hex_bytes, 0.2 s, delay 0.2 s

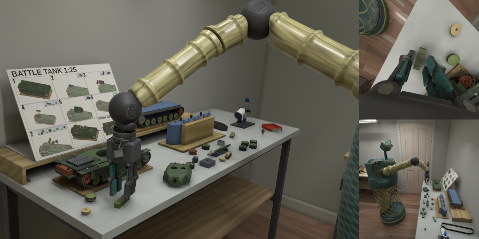R -126 465 925, 0 100 1, -94 0 33, 30. Camera 512, 2 26 96, 100 -7 0

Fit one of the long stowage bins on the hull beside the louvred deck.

8037F7870800800800BB8
